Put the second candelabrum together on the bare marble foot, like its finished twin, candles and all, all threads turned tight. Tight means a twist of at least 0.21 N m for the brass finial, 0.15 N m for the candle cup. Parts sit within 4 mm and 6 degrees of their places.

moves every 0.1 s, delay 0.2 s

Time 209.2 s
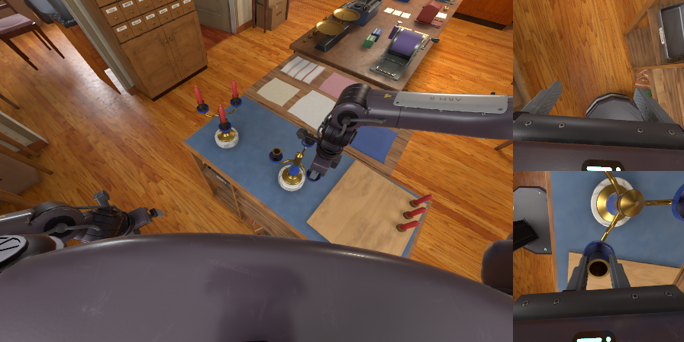C562 R550643328500600500548500588029e606543290 L404656288484595526586500551110e370536235

R501501499500554500500
R501501499500555500500e500507500
R501501499500555500500
R501501499501555500500
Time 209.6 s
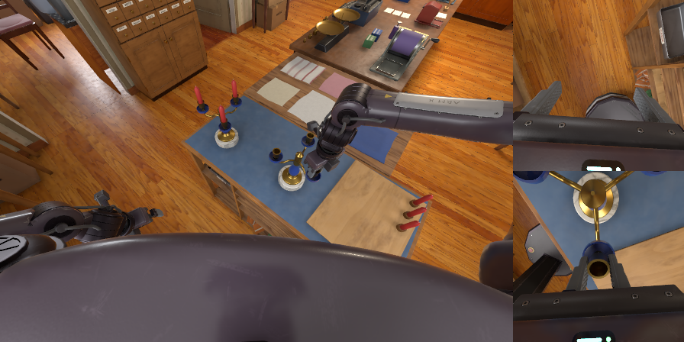C562 R550643328500600500591500541029e607546290 L404656288484595526586500551110e370536236

R501501499501555500500e499501501 Le500500501
R501501499500555500500
R501500499500555500500e499504502
R501500499500555500500e499497501
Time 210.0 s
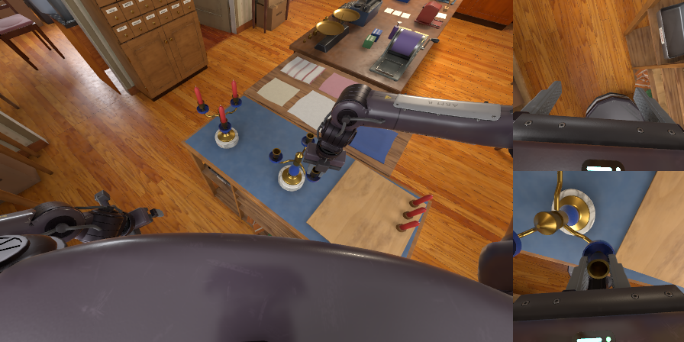C562 R550643328501600500592500461029e607548289 L404657288484595526586500551110e370536236

R500500499500555500500
R500500499500555500500e500502500
R500500499500555501500e499497501 Le500500501
R500500499500555500500 Le500503498
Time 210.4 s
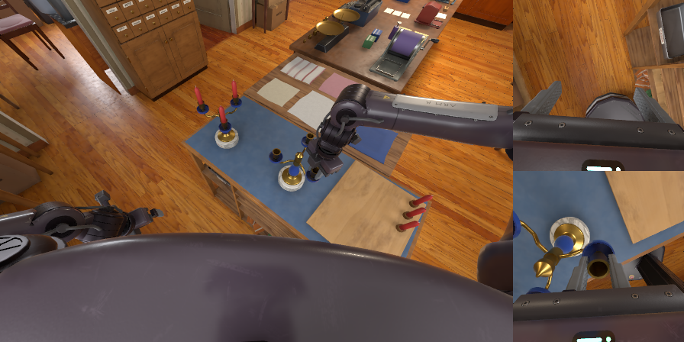C562 R550644328501600500533499406029e607549290 L404657288484595526586500551110e370536236

R501500499500554500500
R501500499500554500500e501501500
R501500499500554500500e499496501
R500500499500555500500
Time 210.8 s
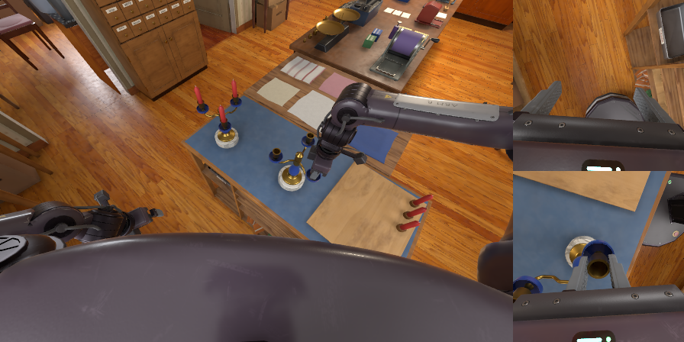C562 R550643328500600499452500412029e607549289 L404656288484595526586500551110e370536235

R500500499500555500500e501504499
R500500499500551500511e499496501
R501500499500532500500
R501500499500512500500
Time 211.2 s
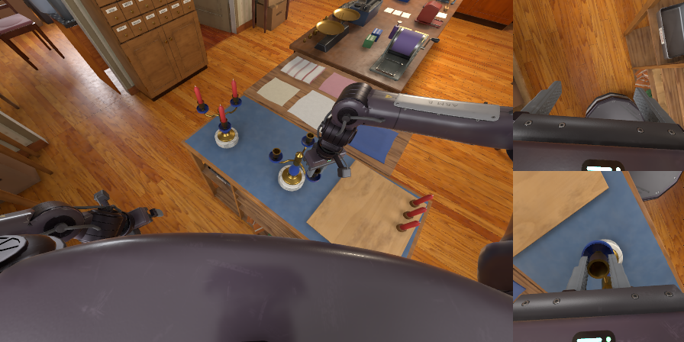C562 R550643328500600499403500475029e607549289 L404656288484595526586500551110e370536235

hold
hold
hold
hold
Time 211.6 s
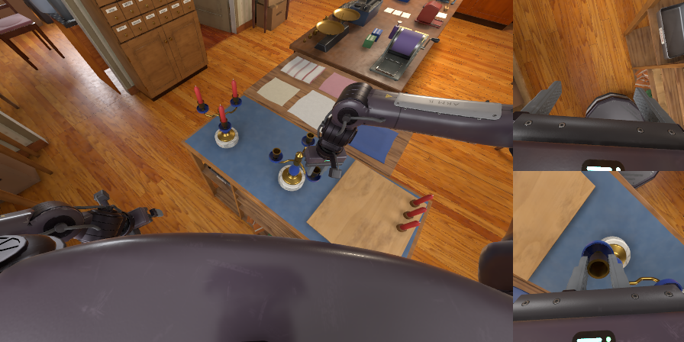C562 R550643328500600499400500495029e607548289 L404656288484595526586500551110e370536235

hold
hold
R500499498501477500500
R500499499501454500500e496492503
R501499499500446500500
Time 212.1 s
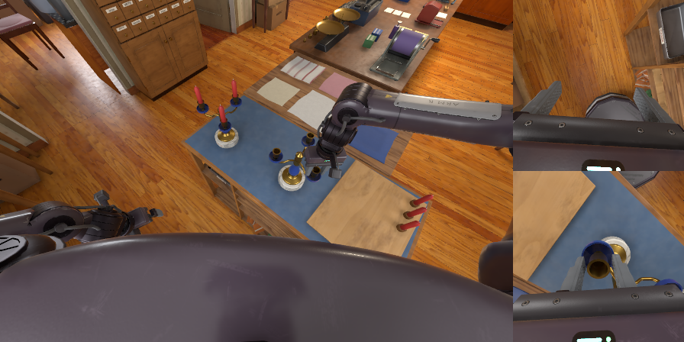C562 R550643328500600499400500490040e607548289 L404656288484595526586500551110e370536235

R501499499500445500500
R501500499500445500500e496490503
R500500499500446500500
R501499499500446500500
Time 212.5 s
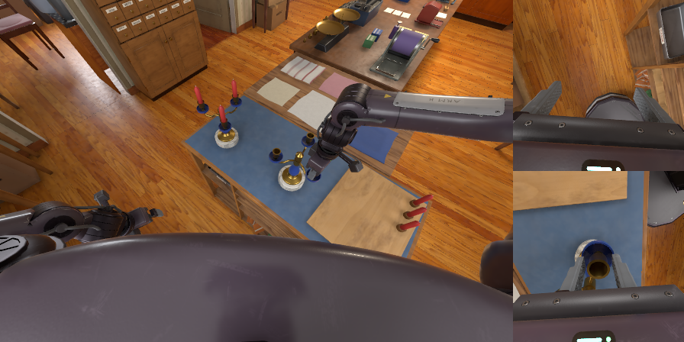C562 R550643328500600500439500421040e606545290 L404656288484595526586500551110e370536235

R501499499500445500500e495489503
R501499499500445500500
R500500499500445500500
R501500498500446500500e495490502
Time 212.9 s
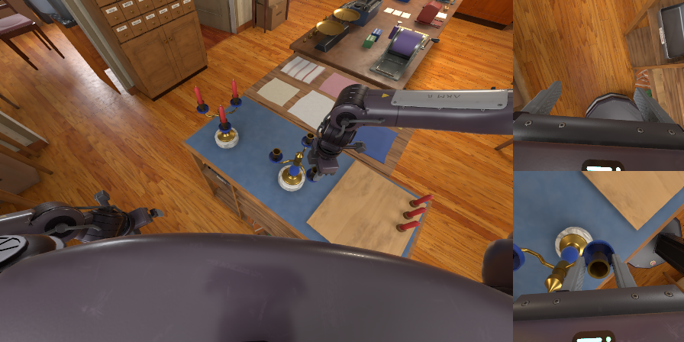C562 R550644328501600500518500402040e604541291 L404657288484595526586500551110e370536235

R501499499500446500500
R501499499500445500500
R501500499500445500500
R501500499500446501500e498498501
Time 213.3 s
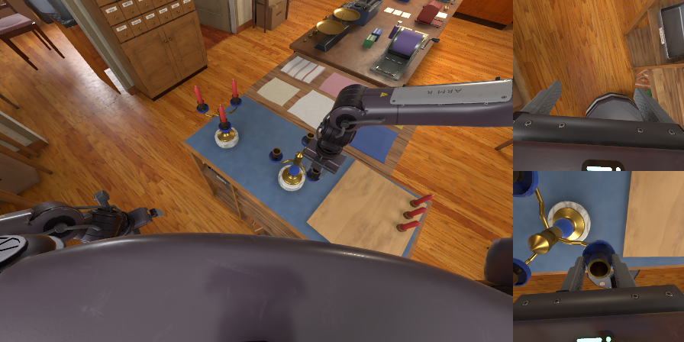C562 R550643328501600500585499447040e602536292 L404656288484595526586500551110e370536235

R501499499500446501500e502501499
R501499499500446500500e501502500
R501499499500445500500
R501500499500445500500e501502500
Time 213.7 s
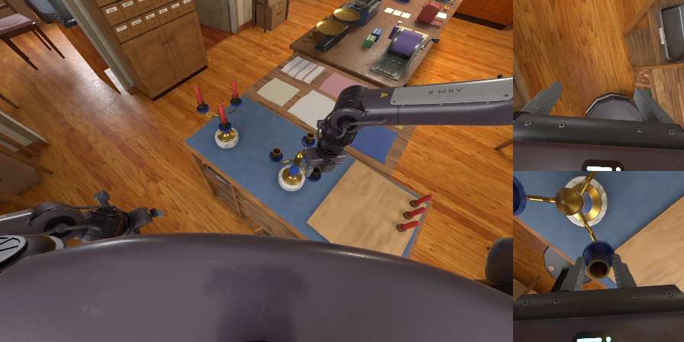C562 R550643328500600500596500527040e602534292 L404656288484595526586500551110e370536235

R500500499500445500500
R501500499500446500500e501502500
R501499499500446501500
R501500498500445501500e500500500
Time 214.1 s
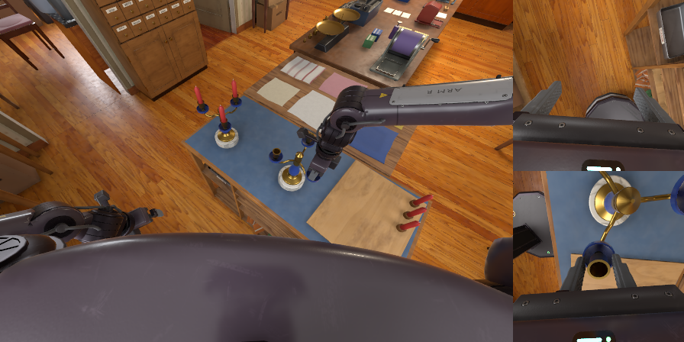C562 R550643328501600500545500589040e601534292 L404656288484595526586500551110e370536235

R500499499501445500500e498499501
R501500499500446500500
R501499499500449500485
R501499499500468500500
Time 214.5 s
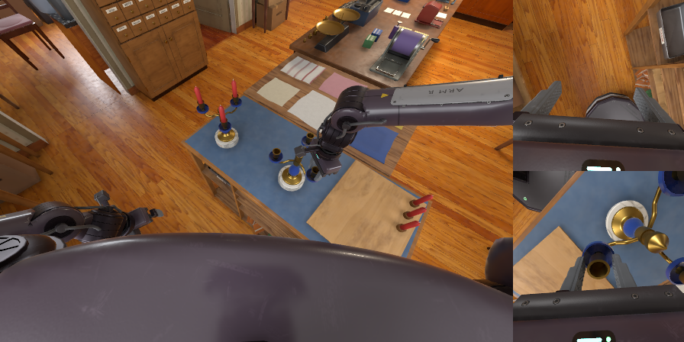C562 R550643328500600500464499593040e602534292 L404656288484595526586500551110e370536235

R500499498500488500500
R501500499
R501500499500500500492
hold
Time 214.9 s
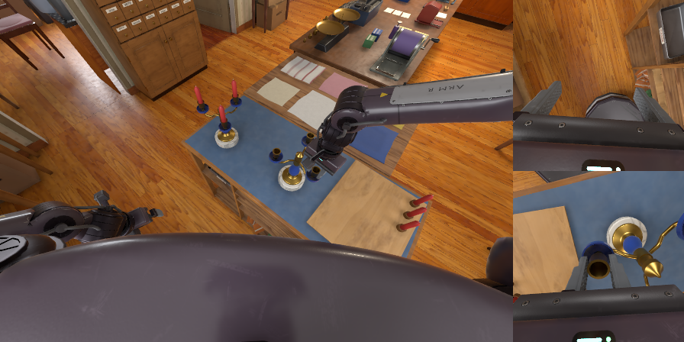C562 R550643328500600500431500572030e600531292 L404656288484595526586500551110e370536235

hold
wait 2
R501500499500523500500
R501500499500546500500
R501500499500554500500
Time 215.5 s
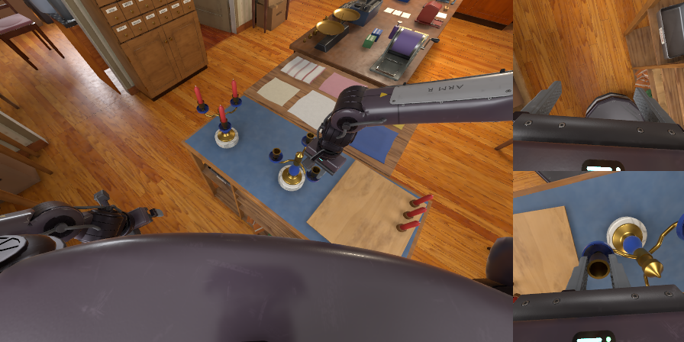C562 R550643328500600500434500575030e600531292 L404656288484595526586500551110e370536235

R501500499500555500500
R501500499500555500500
R501500499500554500500e502509500
R501500499501554500500
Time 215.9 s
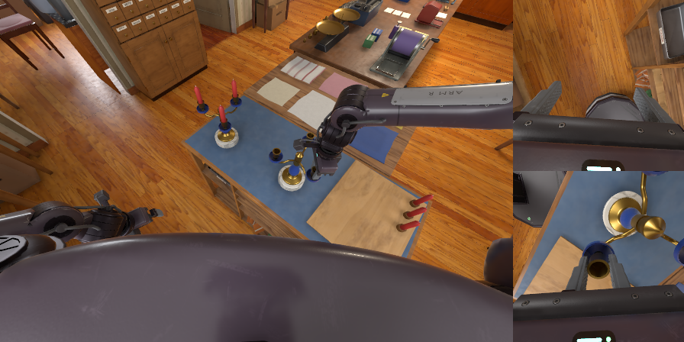C562 R550643328500600500500500600030e603537291 L404656288484595526586500551110e370536235

R501500499501555500500
R501500499500555500500
R501500499500555500500
R501500499500555500500e501507500
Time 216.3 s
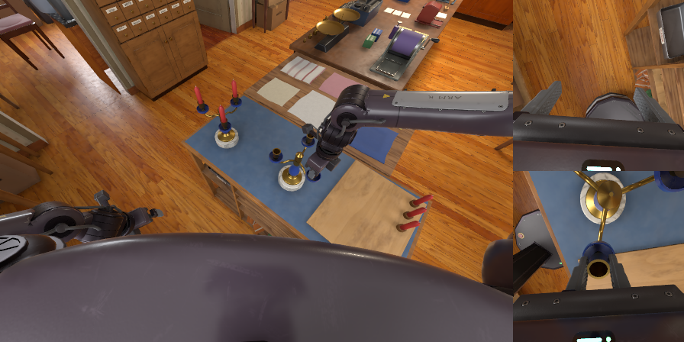C562 R550643328500600500580499560030e605541291 L404657288484595526586500551110e370536235

R500500499501554500500
R500500499501554500500
R500500499500555500500
R500500499500555501500
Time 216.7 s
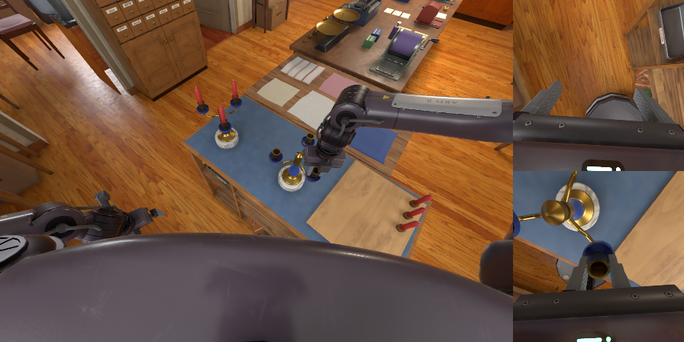C562 R550644328501600500598499481030e606545290 L404657288484595526586500551110e370537236

R500500499500554501500e501507500
R500500499500554500500e499498502
R500500499500555500500e499496502
R500500499500555500500
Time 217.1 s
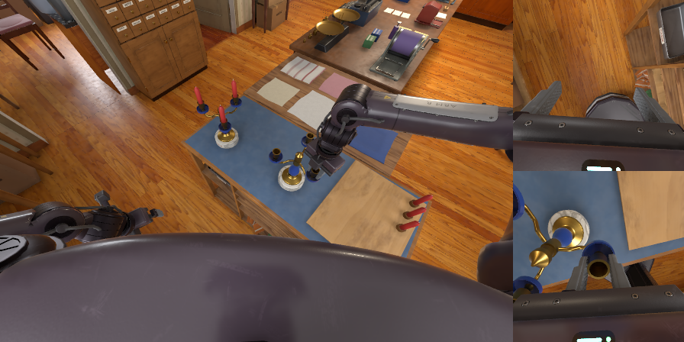C562 R550644328500600500552500415030e607549289 L404657288484595526586500551110e370536236

R500500499500554500500e500500501
R500500499500554500500e500497502
R500500499500555500500
R500500499500555500500e500502501
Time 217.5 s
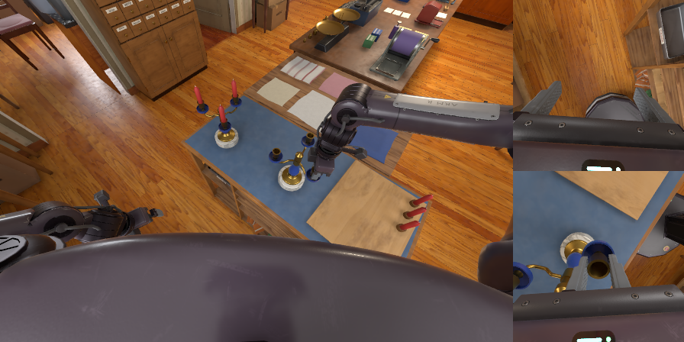C562 R550644328500600500472500404030e607548289 L404656288484595526586500551110e370536235

R500500499500555500500e499497501
R500500499500555500500
R500500499500551500511
R500500499500532500500
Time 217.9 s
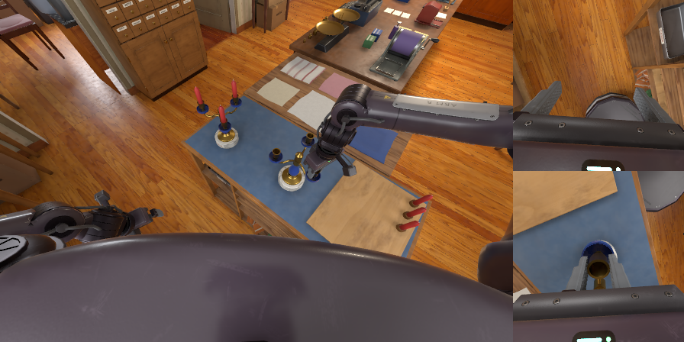C562 R550644328500600499410500457030e607549289 L404657288484595526586500551110e370536236

R500500499500512500500
hold
hold
R501499499
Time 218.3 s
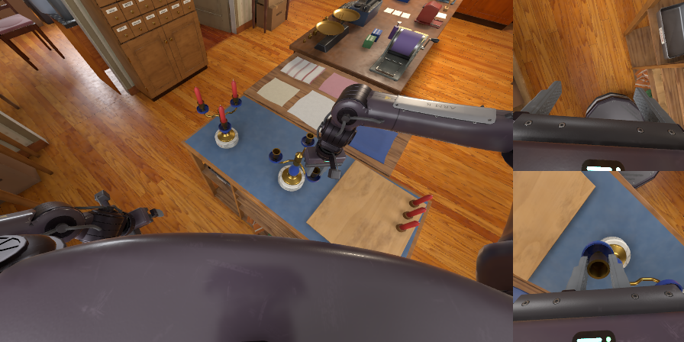C562 R550644328500600499400500495034e607551289 L404657288484595526586501551110e370536236

hold
hold
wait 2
R501500499500477500500e498495502
R501500499500454500500
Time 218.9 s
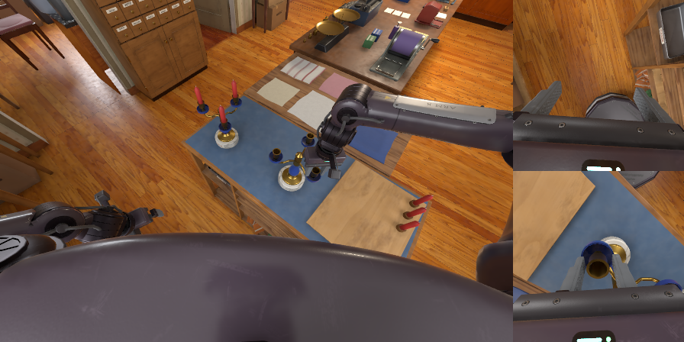C562 R550644328500600499400500495041e607551289 L404657288484595526586500551110e370536236

R500499499500446500500e498490503
R500499499501445501500
R501499499500446500500
R501500499500446500500e495490504
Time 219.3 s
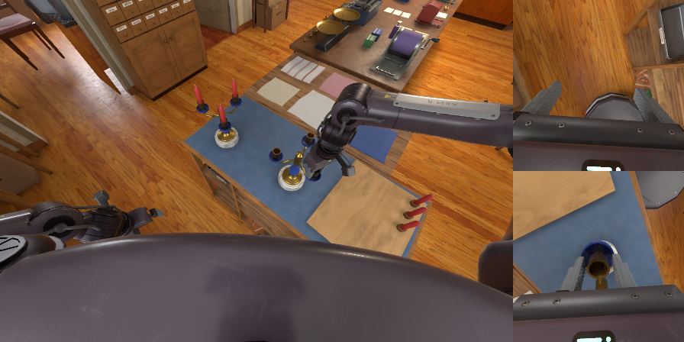C562 R550643328500600499418500443041e606547290 L404656288484595526586500551110e370536235

R501500499500445500500
R501499499500445500500
R501500499500446500500
R501499499500446500500e495489503
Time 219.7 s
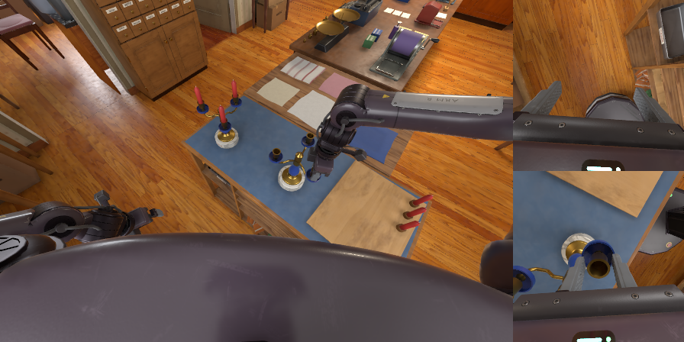C562 R550644328500600499487500401041e605544290 L404657288484595526586500551110e370536236

R501499498500445500500
R500499499500445501500
R500500499500446501500e495489502
R501500499500446500500
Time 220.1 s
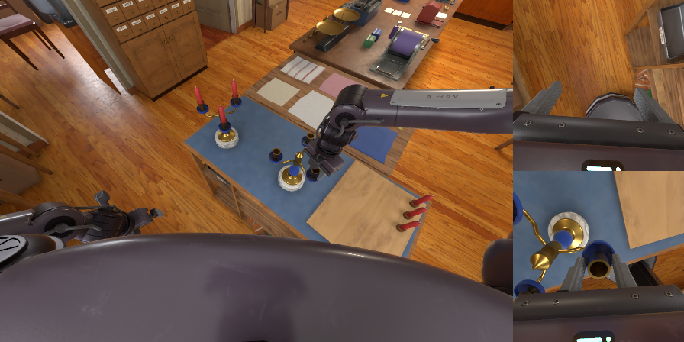C562 R550644328501600500564499423041e604540291 L404657288484595526586500551110e370536235

R501499499501445500500
R501499499500445500500
R501499499500445500500e498497501
R501499499500446501500
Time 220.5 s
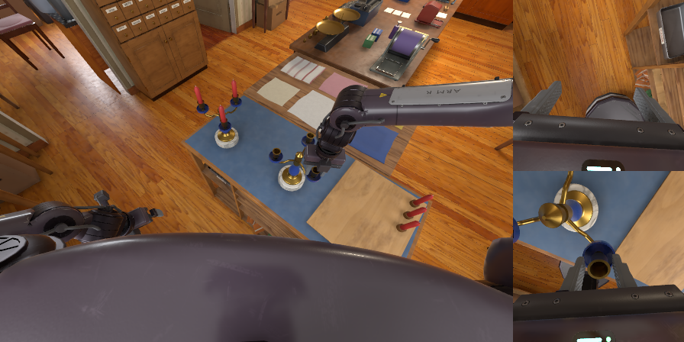C562 R550643328501600500600499496041e602535292 L404656288484595526586500551110e370536235

R501500498500446501500e502503499
R501500499500445500500
R501500499500445500500e500503501
R500499500501446500500
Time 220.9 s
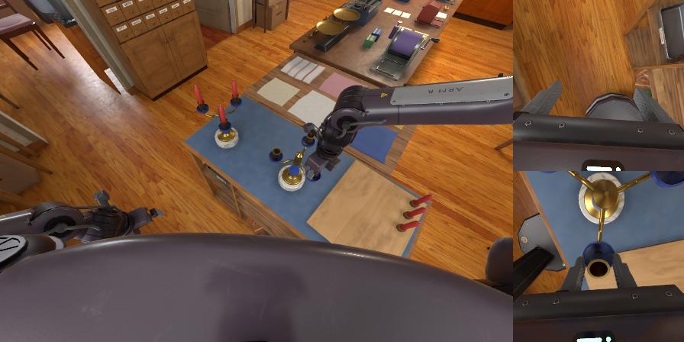C562 R550643328500600500570500571041e602534292 L404656288484595526586500551110e370536235

R501500499500446500500e501503500
R501499499500445500500
R501500498500445500500
R501499499500449500484
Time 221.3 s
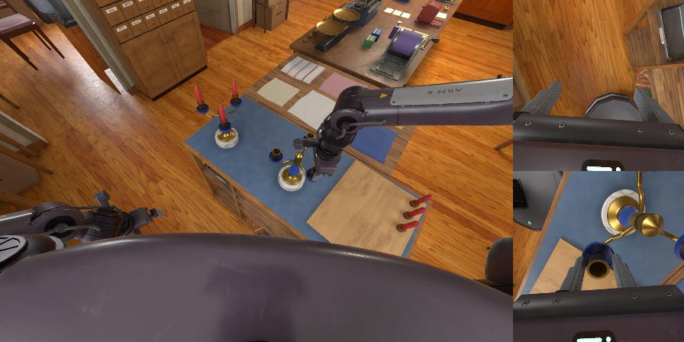C562 R550643328500600500495500600041e602534292 L404657288484595526586500551110e370536235

R501500499500468500500
R500499499500488501500
hold
hold
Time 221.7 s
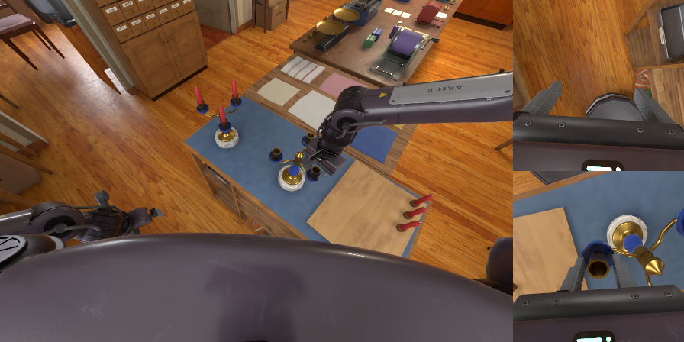C562 R550643328500600500432500574039e600531292 L404656288484595526586500551110e370536235

R501499499
R501499499500501500492
hold
hold
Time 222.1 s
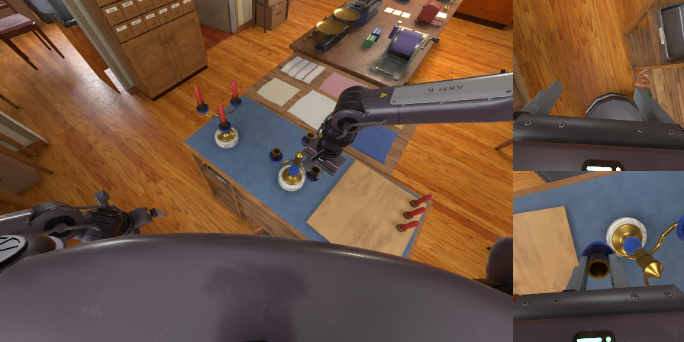C562 R550643328499600500431500572030e600531292 L404656288484595526586500551110e370536235

R501499499500523500500
R501499499500546500500
R501499499500554500500
R501499499500554500500
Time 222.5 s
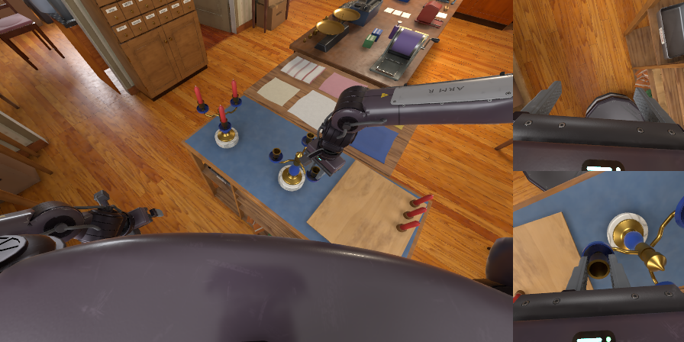C562 R550643328499600500442500581030e601532292 L404656288484595526586500551110e370536235

R501499499500554500500
R501499499500554500500e502508500
R501499499500555500500
R501499499500555500500
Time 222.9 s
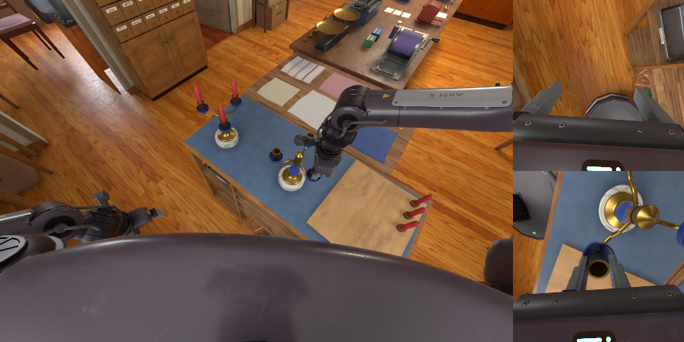C562 R550644328500600500530500595030e604538291 L404656288484595526586500551110e370536235

R501499499500555500500
R501499499500555500500
R501499499500554500500e502507499
R501499499500554500500
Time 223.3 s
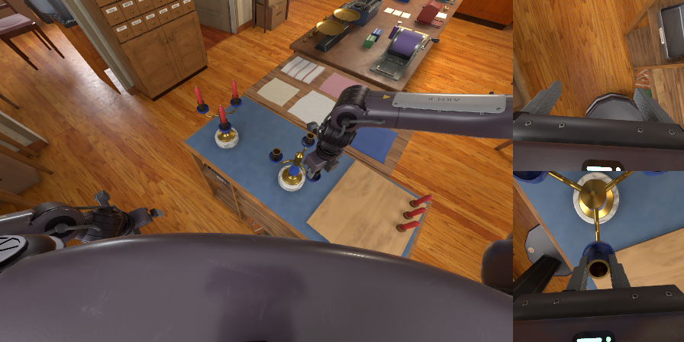C562 R550644328500600500591500542030e605543290 L404657288484595526586500551110e370536235

R501499499500555500500
R501499499500555500500
R500499499500554500500e499506500
R500499499500554500500
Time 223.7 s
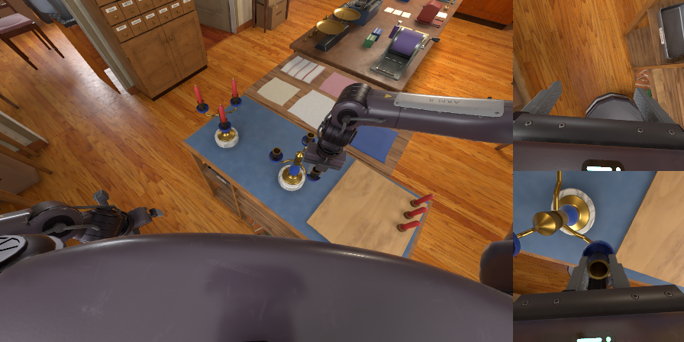C562 R550643328500600500592500461030e606546290 L404656288484595526586500551110e370536235

R500499499500555500500e499500502
R501499499500555500500e499498502
R501499499500554500500
R500499499500555500500e500501501
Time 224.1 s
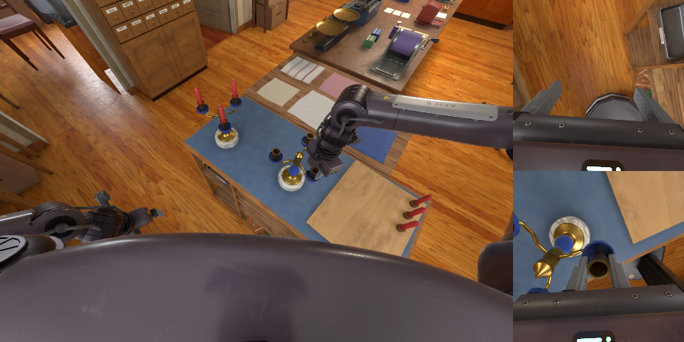C562 R550644328500600500543500410030e607549289 L404657288484595526586501551110e370536236

R500499499500555500500e498497502 Le500501499
R500499499500555500500
R500499499500555500500e500500501
R500499499500554500500e499496501
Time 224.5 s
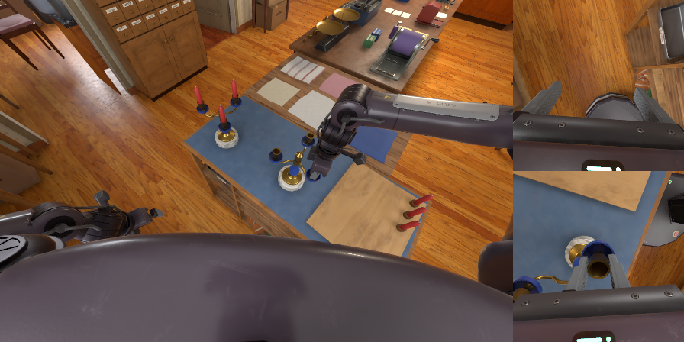C562 R550644328500600500452500412030e607549289 L404656288484595526586500551110e370536235

R500499499500554500500
R500499499500551500511
R501499499500532500500
R501499499500512500500
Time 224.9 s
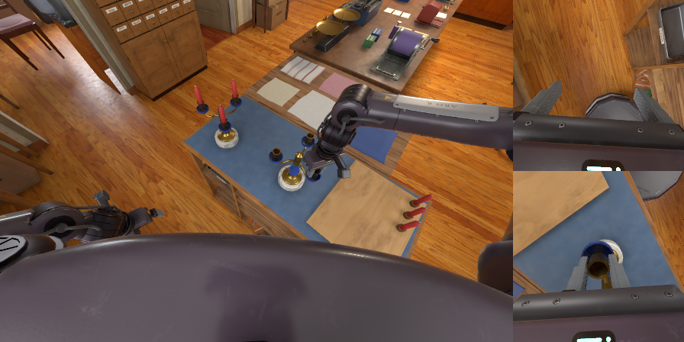C562 R550644328500600500403500475030e607549289 L404656288484595526586500551110e370536235

hold
hold
hold
hold
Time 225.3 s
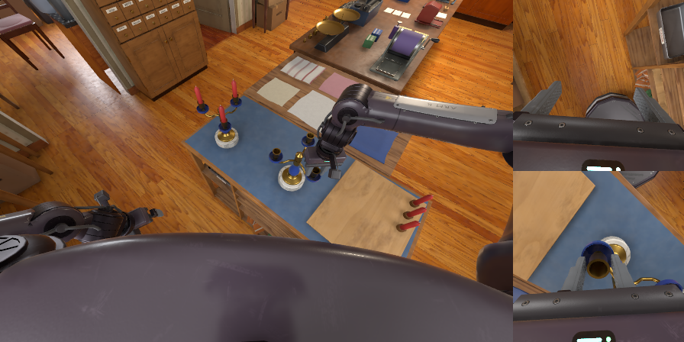C562 R550644328500600500400500495041e607551289 L404656288484595526586500551110e370536235

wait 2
R500500499500477500500e498494501
R500500499500454500500
R500499499500446500500e496490504
R501499499500446500500
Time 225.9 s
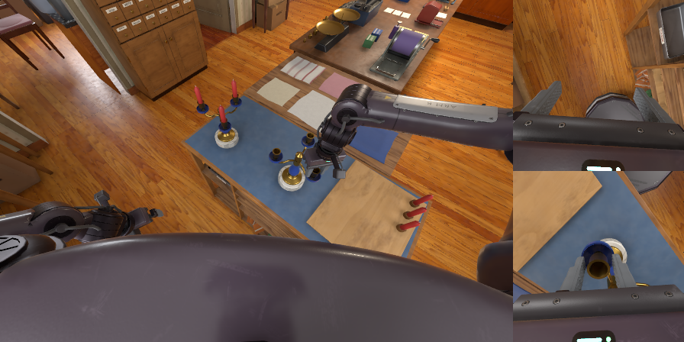C562 R550644328500600499404500471041e607550289 L404656288484595526586500551110e370536235

R501499499500446500500
R501500498500445501500e497491502
R501500499500445501500
R501499499501446500500
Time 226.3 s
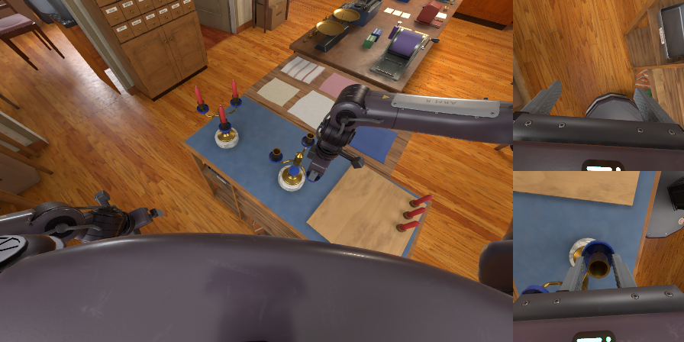C562 R550644328500600499457500410041e606546290 L404657288484595526586500551110e370536235

R501499499501446500500e495490503
R501499499500445500500
R501499499500445500500
R500500499500446500500e494489503
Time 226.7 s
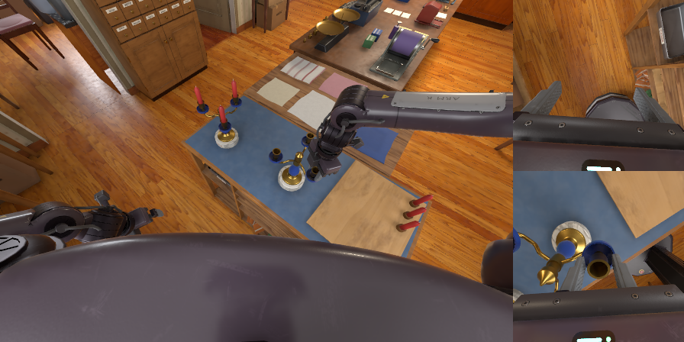C562 R550644328500600500538500407041e605542291 L404657288484595526586500551110e370536235

R501500499500445500500
R501499498500445500500
R500499499500446500500
R501500499500446500500
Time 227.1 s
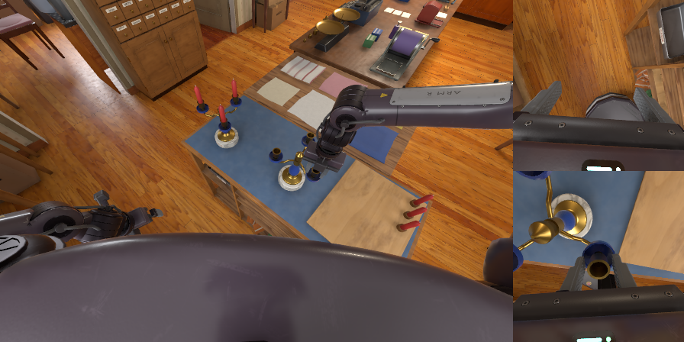C562 R550644328501600500594499466041e603537292 L404656288484595526586500551110e370536235

R501500499500445501500e500498500
R501499499500445501500e502501499
R501499499500446500500e501502500
R501499499501446500500
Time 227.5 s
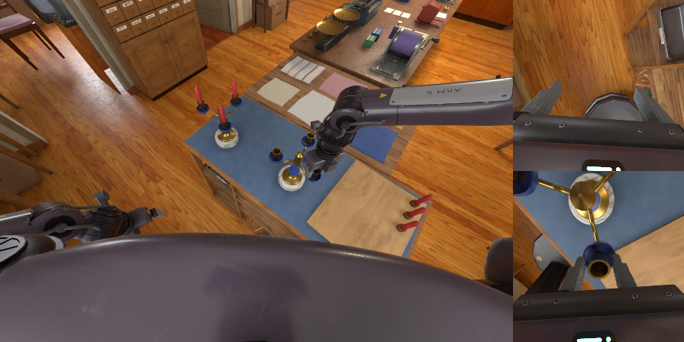C562 R550644328500600500589500547041e602534292 L404656288484595526586500551110e370536235

R501500499500446500500e501501500
R500500499500445500500
R501500499500445500500e501502500
R501499499500445500500
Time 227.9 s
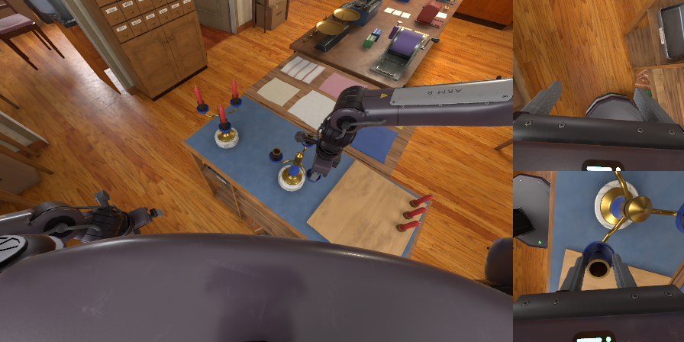C562 R550644328500600500526500597041e602535292 L404656288484595526586500551110e370536235

R501500498500446500500
R500499499500449500460
R501499499500468500500
R501499499500488500500
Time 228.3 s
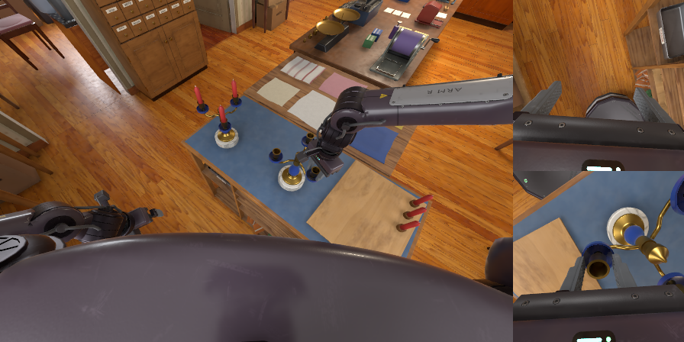C562 R550644328500600500446500584041e601533292 L404656288484595526586500551110e370536235

hold
hold
hold
hold
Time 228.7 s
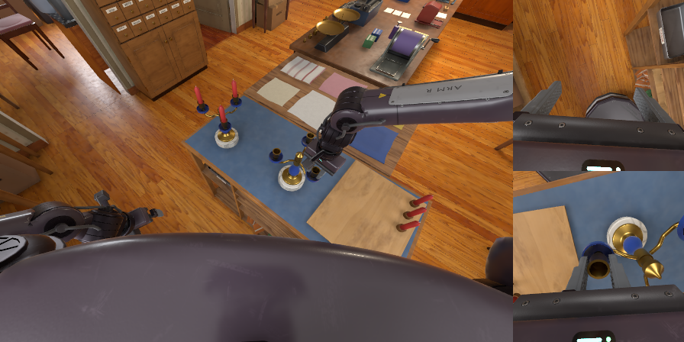C562 R550644328500600500431500572029e600532292 L404656288484595526586500551110e370536235

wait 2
R501500499500523501500
R501500499500547501500
R501500499500554500500
R501500499500554500500
R501500499500555500500e502509500
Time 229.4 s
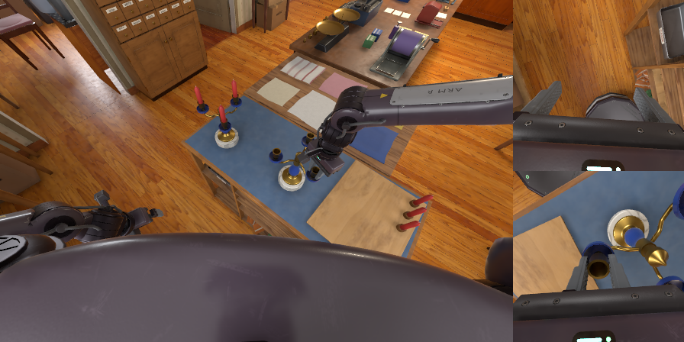C562 R550644328500600500459500591029e602534292 L404657288484595526586500551110e370536235

R501500499500555500500
R501500499500555500500
R501500499500555500500
R501500499500555500500
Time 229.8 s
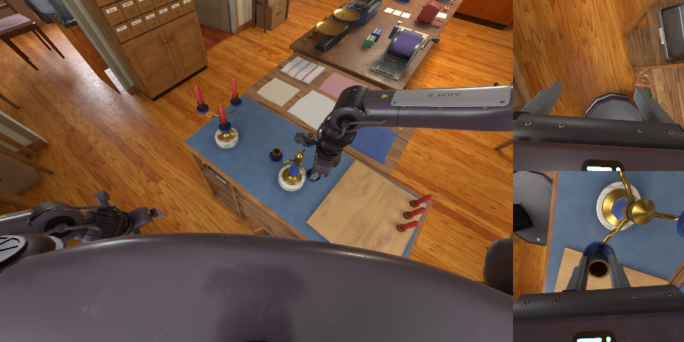C562 R550644328500600500540500592029e604539291 L404657288484595526586500551110e370536235

R501500499500554500500e501508500
R501500499500554500500
R501500499500555500500
R501500499500555500500
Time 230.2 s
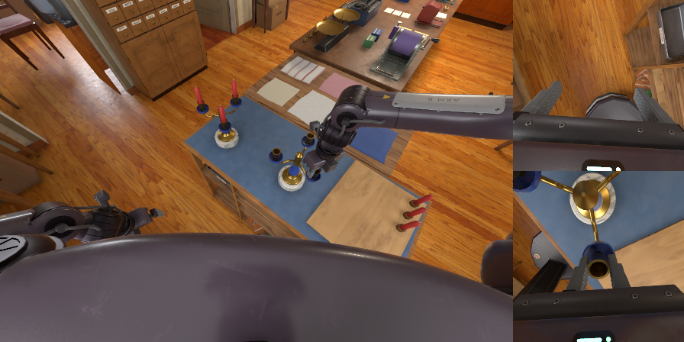C562 R550644328500600500591500541029e605543290 L404657288484595526586500551110e370536235

R501500499500555500500
R501500499500554500500e500507501
R500500499500554500500
R500500499500555500500e499502502
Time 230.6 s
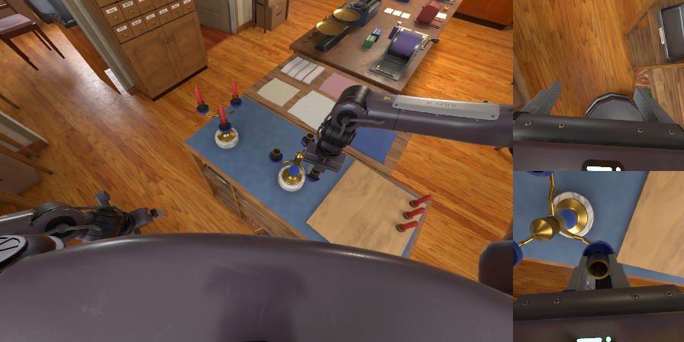C562 R550644328500600500587500451029e607548289 L404657288484595526586500551110e370537236

R500500499500555500500e498498503
R500500499500555500500
R500500499500555500500e499500502
R500500499500554500500e498496502
